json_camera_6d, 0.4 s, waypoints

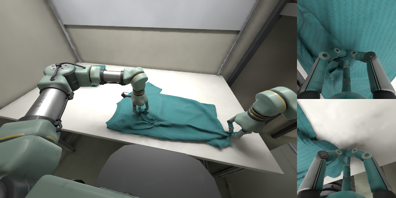R 431 175 501, 0 72 70, 33 66 -68, 0, tips 0 -11 144, 5 3 142, -5 5 142. L -49 74 612, 0 71 70, -33 -66 67, 4, tips 0 10 144, 8 -4 143, -9 -5 143. Base. Camera 503, 0 -72 -70
{"right": {"position": [0.431, 0.175, 0.501], "rotation": [0.944, -0.233, 0.234, 0.330, 0.657, -0.678], "gripper": 0.000, "thumb": [0.000, -0.011, 0.144], "index": [0.005, 0.003, 0.142], "middle": [-0.005, 0.005, 0.142]}, "left": {"position": [-0.049, 0.074, 0.612], "rotation": [-0.944, 0.229, -0.236, -0.329, -0.661, 0.675], "gripper": 0.004, "thumb": [0.000, 0.010, 0.144], "index": [0.008, -0.004, 0.143], "middle": [-0.009, -0.005, 0.143]}, "base": [0.000, 0.000, 0.000]}

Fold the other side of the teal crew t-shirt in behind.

{"right": {"position": [0.431, 0.173, 0.499], "rotation": [0.944, -0.232, 0.234, 0.330, 0.657, -0.678], "gripper": 0.025, "thumb": [0.000, 0.014, 0.127], "index": [-0.021, -0.012, 0.119], "middle": [0.021, -0.012, 0.118]}, "left": {"position": [-0.051, 0.070, 0.608], "rotation": [-0.944, 0.229, -0.236, -0.329, -0.661, 0.675], "gripper": 0.024, "thumb": [0.000, -0.014, 0.128], "index": [-0.020, 0.012, 0.118], "middle": [0.020, 0.012, 0.118]}, "base": [0.000, 0.000, 0.000]}
